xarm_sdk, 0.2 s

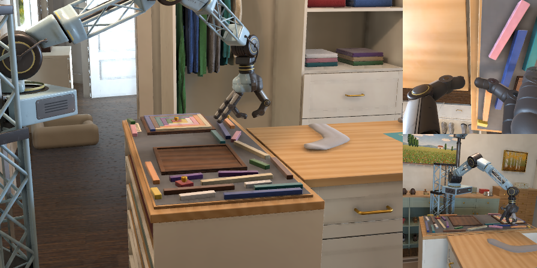R 869 -284 67, 6 -6 -100, -72 69 -9, 18, tips 0 -22 158, 30 121 160, 0 19 160, -30 124 157. Base. Camera -916 -1480 575, 75 60 -26, 63 -78 0
arm.set_servo_cartesian([869.0, -284.0, 66.6, -175.0, 0.1, -133.5])
arm.set_gripper_position(100)
arm.move_thumb(0.0, -21.8, 157.7)
arm.move_index(30.3, 121.2, 160.1)
arm.move_middle(0.0, 19.4, 160.3)
arm.move_ring(-30.3, 124.3, 157.4)
base.move(0.0, 0.0, 0.0)

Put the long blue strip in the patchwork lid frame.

arm.set_servo_cartesian([816.8, -259.5, 71.2, -183.6, 0.2, -133.6])
arm.set_gripper_position(101)
arm.move_thumb(0.0, -21.4, 158.3)
arm.move_index(30.3, 125.5, 155.8)
arm.move_middle(0.0, 19.5, 159.6)
arm.move_ring(-30.3, 124.3, 156.9)
base.move(0.1, 0.0, 0.0)
